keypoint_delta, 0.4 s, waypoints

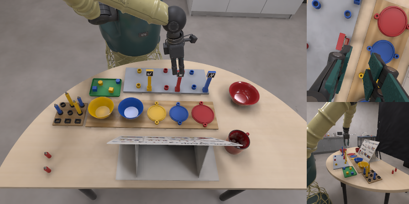R 129 603 623, 20 98 1, 0 1 -100, 31. Camera 827, 3 81 58, 100 -4 0

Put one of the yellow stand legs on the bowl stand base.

R364508466483503503483503494
